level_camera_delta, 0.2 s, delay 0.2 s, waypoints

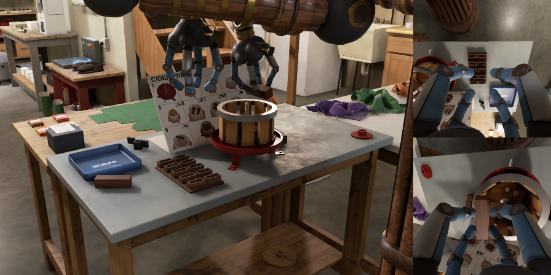R 173 352 1447, 26 95 17, -95 22 20, 46, tips 0 -33 178, 33 0 178, 1 33 178, -32 -1 178. L -40 278 1161, 1 100 -1, -19 0 -98, 56, tips 0 38 178, 38 0 179, 0 -38 178, -38 1 178. Camera 605, 0 35 94, 100 1 0

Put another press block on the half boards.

R486514492500501501485t500504498i493495497m496495498r505504498 L501500501501500501499t500499500i500499500m500501500r501500500
